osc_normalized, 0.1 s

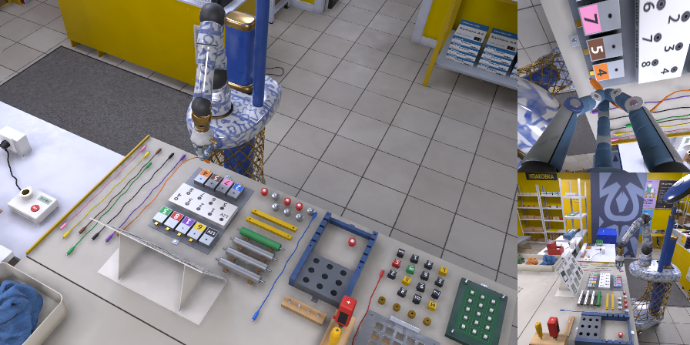R 350 117 967, 2 -1 -100, 76 -65 2, 0, tips 0 -5 148, 6 4 149, -6 4 149. Base. Camera 1536 928 2382, -62 -29 -72, -46 88 4

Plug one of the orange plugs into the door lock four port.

[0.028, 0.034, 0.021, -0.113, -0.122, -0.091, 0.87, 0.000, 0.000, 0.000, 0.000, 0.000, 0.000, 0.000, 0.000, 0.000, 0.000, 0.000, 0.000]
